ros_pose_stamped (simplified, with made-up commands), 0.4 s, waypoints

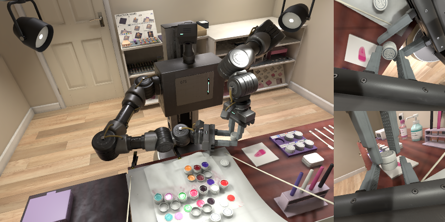R 515 10 62, 44 90 0, 90 -44 -2, 42. L 517 13 91, 0 0 -100, -97 -24 0, 30. Base. Camera 1029 -355 623, -81 17 -57, 26 96 -8
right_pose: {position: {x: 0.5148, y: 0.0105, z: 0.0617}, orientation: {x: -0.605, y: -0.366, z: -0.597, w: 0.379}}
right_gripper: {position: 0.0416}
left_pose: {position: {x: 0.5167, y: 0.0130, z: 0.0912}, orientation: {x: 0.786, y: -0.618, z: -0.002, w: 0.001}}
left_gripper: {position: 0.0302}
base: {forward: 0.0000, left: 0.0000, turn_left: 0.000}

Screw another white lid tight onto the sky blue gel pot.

right_pose: {position: {x: 0.5172, y: 0.0135, z: 0.0609}, orientation: {x: -0.605, y: -0.366, z: -0.597, w: 0.379}}
right_gripper: {position: 0.0016}
left_pose: {position: {x: 0.5168, y: 0.0129, z: 0.0910}, orientation: {x: 0.917, y: -0.398, z: -0.002, w: -0.001}}
left_gripper: {position: 0.0010}
